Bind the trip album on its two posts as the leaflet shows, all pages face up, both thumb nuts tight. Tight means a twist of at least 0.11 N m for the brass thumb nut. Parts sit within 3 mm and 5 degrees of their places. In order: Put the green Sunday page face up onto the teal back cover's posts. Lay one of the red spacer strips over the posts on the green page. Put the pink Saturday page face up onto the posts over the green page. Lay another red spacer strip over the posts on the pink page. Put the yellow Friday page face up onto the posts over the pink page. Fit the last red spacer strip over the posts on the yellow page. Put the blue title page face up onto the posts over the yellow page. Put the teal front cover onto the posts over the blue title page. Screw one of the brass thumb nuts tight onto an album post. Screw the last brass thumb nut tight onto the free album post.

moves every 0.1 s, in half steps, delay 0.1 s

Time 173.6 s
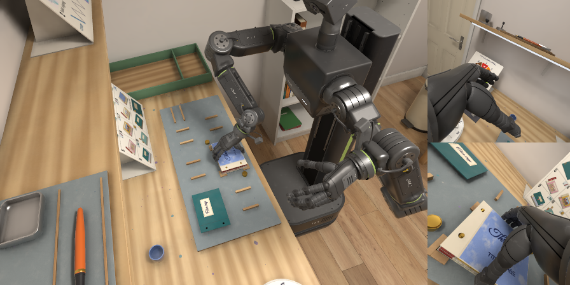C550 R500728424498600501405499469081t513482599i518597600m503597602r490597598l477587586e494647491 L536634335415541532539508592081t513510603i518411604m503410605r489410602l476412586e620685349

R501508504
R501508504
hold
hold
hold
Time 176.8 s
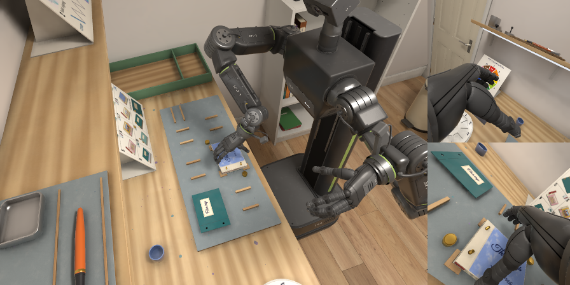C550 R504721413498600500408499462081t512476595i518603595m503604596r490604593l476599577e496638482 L548634327413541526532508595081t513510603i518411604m503410605r489410602l476412586e627685347

B501524552
B501518540
B501510522
hold
hold
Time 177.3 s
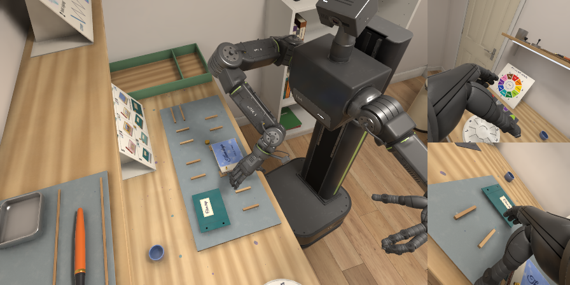C550 R517721391498600501414498449081t512476595i518603595m503604596r490604593l476599577e499638455 L572634311410541513518508598081t513510603i518411604m503410605r489410602l476412586e650684343

hold
hold
R483494483500506500500t500501500i500498501m500499501r500499501l500499500 L504500499
R456490467500510500500t500502501m500499500
R432488451499516498500t500503501
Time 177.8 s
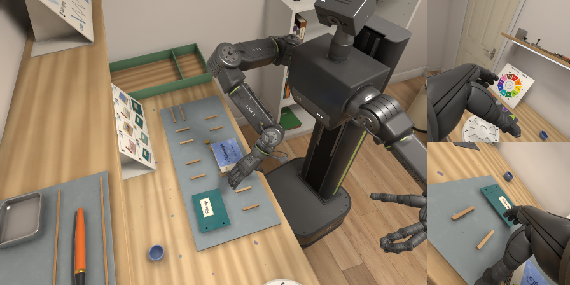C550 R516721390498600501414499450081t512476595i518603595m503604597r490604593l476599577e499638455 L572634311410541513518508598081t513510603i518411604m503410605r489410602l476412586e650685343

R419490440497518500500t500499499i500501500m500499500e507516482
R415494434498522501500t500501500i500499501m500499501e506536478
R413500432498522501500t500499499i500500501e502564476
R412510430498522501500t500499500i500499500e503592473
R413518435496522501500t500499500e509602469
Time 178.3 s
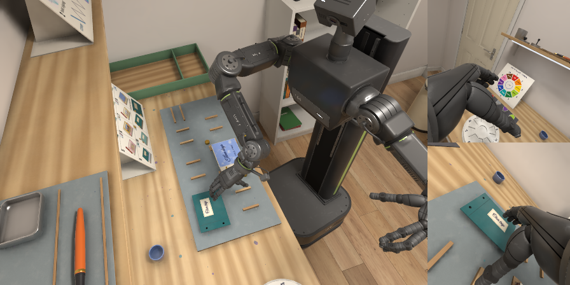C550 R499719377499600501407499462081t512477596i518602597m503602597r490603594l477596579e499644452 L572634312410541513518508598081t513510603i518411604m503410605r489410602l476412586e650685343

R423522445497518502500e519594469 Le500498500
R439520458497514502500e523574471
R464514477498510501500e519546479
Re510524490
hold
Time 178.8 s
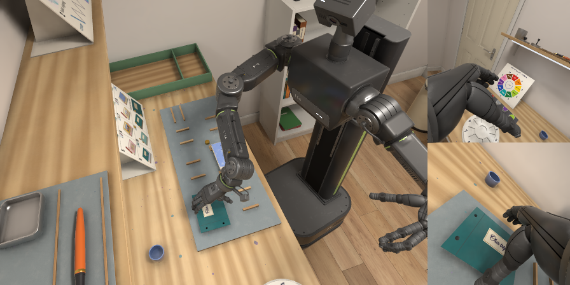C550 R484723365499600501403500474081t512477596i518601596m503602598r490603594l477597579e502661446 L571634312410541513518508598081t513510603i518411604m503410605r489410602l476412586e650684343

hold
R501498502
hold
R497510500498498501500
R490528500498496501500e504532499
R487540502e504544502
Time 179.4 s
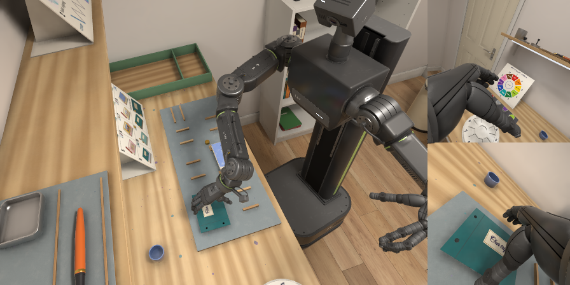C550 R483724365499600500403499475081t512477596i518601596m503602598r490603594l477597579e503663446 L572634312410541513518508598081t513510603i518411604m503410605r489410602l476412586e650684343

R491538504e506544501
R495532504e507538500
R500522503e507530500
R501516502
hold
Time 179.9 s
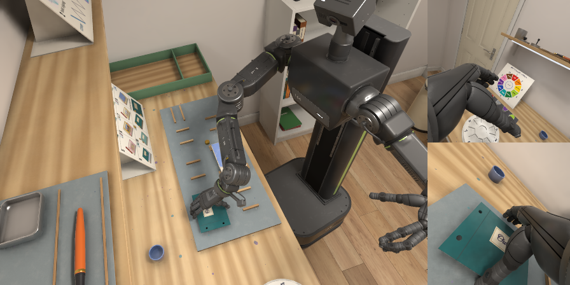C550 R481731365499600500404499473081t512476596i518601596m503602598r490603594l476598578e503671446 L571634312410541513518508598081t513510603i518411604m503410605r489410602l476412586e650684343

R501502502
hold
hold
Rt500504503i500497503m500495503r500495503l500495504
Rt500505503
Ri500496503m500495503r500495503l500495504
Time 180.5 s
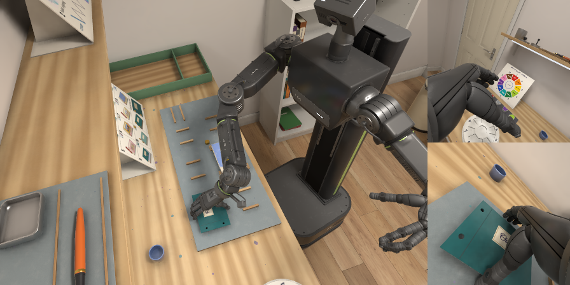C550 R482733365498600499404498473081t512477596i518601597m503601598r490602595l477596579e504672446 L572634312410541513518508598081t513510603i518411604m503410605r489410602l476412586e650684343

Rt500502501i500493504m500496503r500496503l500494504
Rt500497498i500493504m500498502r500496503l500494504
Rt500501500i500497501m500500499r500495503l499500500
Rt500505502i500499500m500501499
Ri500498500m500499500r500498501l500503498
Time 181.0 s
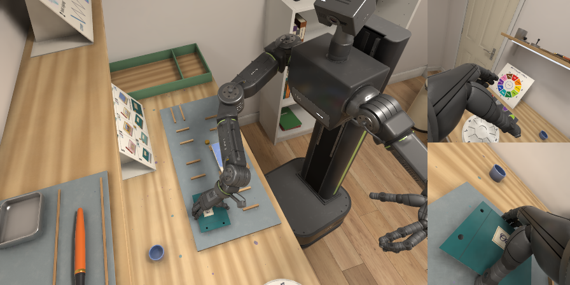C550 R481732365498600499404498473081t513478597i518596601m503596602r490595600l477586587e504672446 L572634312410541513518508598081t513510603i518411604m503410605r489410602l476412586e650684343

Rt500506503l500501499
Rt499504502i500497502
Rr500497501
Ri500496502
R500500503
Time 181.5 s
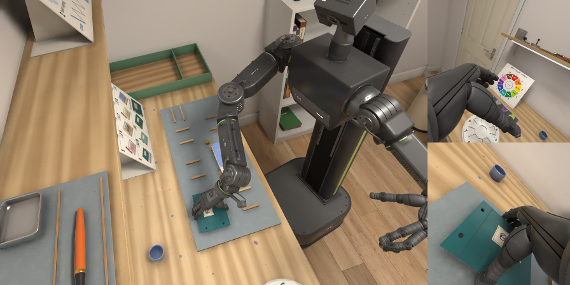C550 R482732365498600499404498473081t513481599i518597600m503596601r490596600l477586587e504672446 L572634312410541513518508598081t513510603i518411604m503410605r489410602l476412586e650684343

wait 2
R500498503
R500494503
R500488503
R502482503t498503501i500497501
R502474503
R502470503
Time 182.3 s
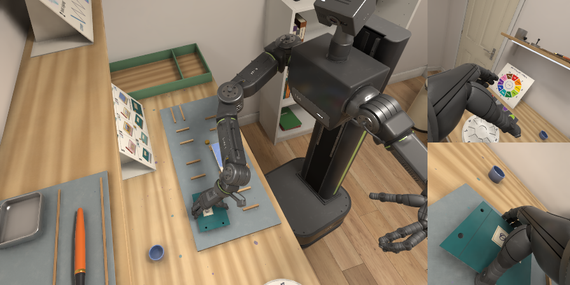C550 R482731365498600499404498473081t513481599i518597600m503596601r490595600l477586587e503671447 L571634312410541513518508598081t513510603i518411604m503410605r489410602l476412586e650684343

R501466502
R501468502
R501476502
hold
hold
